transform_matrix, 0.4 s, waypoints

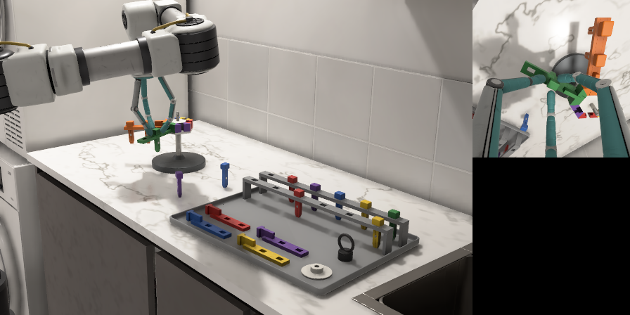R 498 -8 125, 11 -2 -99, 95 28 10, 25, tips 0 -18 199, 17 9 199, -17 9 199. Base. Camera -357 -1445 588, 59 75 -31, 79 -62 0
matrix: -0.280 0.954 0.111 0.498 0.959 0.283 -0.017 -0.008 -0.048 0.102 -0.994 0.125; gripper: 0.025; thumb: 0.000 -0.018 0.199; index: 0.017 0.009 0.199; middle: -0.017 0.009 0.199
base: 0.000 0.000 0.000

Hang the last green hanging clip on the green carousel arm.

matrix: -0.280 0.954 0.111 0.499 0.959 0.283 -0.018 -0.012 -0.048 0.102 -0.994 0.143; gripper: 0.032; thumb: 0.000 -0.022 0.200; index: 0.020 0.011 0.200; middle: -0.020 0.011 0.199
